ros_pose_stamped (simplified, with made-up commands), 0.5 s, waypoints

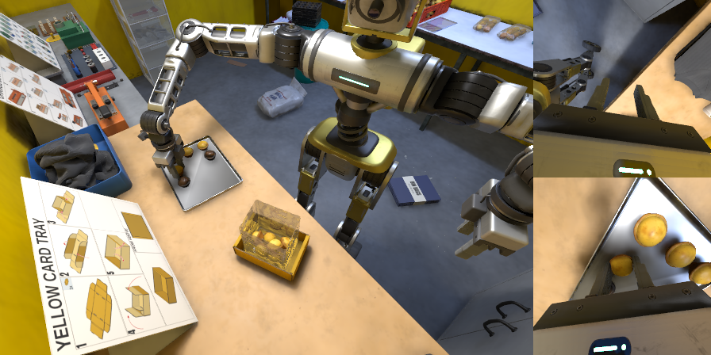R 418 -426 21, 0 1 -100, -89 -45 0, 36. L 287 341 212, 0 0 -100, 99 16 0, 44. Base. Camera 669 180 689, -47 -40 -79, -60 80 -4
right_pose: {position: {x: 0.4175, y: -0.4263, z: 0.0206}, orientation: {x: -0.853, y: 0.523, z: 0.001, w: 0.003}}
right_gripper: {position: 0.0359}
left_pose: {position: {x: 0.2869, y: 0.3413, z: 0.2118}, orientation: {x: -0.648, y: -0.762, z: 0.001, w: 0.001}}
left_gripper: {position: 0.0442}
base: {forward: 0.0000, left: 0.0000, turn_left: 0.000}

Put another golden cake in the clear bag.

right_pose: {position: {x: 0.4181, y: -0.4121, z: 0.0939}, orientation: {x: -0.853, y: 0.523, z: 0.001, w: 0.003}}
right_gripper: {position: 0.0357}
